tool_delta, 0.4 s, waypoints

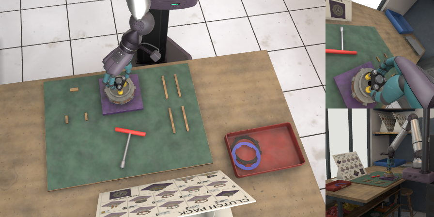R -105 1010 579, -1 100 0, -76 -1 -65, 47, tips 15 17 124, 23 78 125, 6 78 125, -10 42 56, -22 42 51. Base. Camera 1949, 4 90 42, 100 -4 0

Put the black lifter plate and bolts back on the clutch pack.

R500500511500499497485t501513498i500493499m500494499r500500500l501499501 B500500500
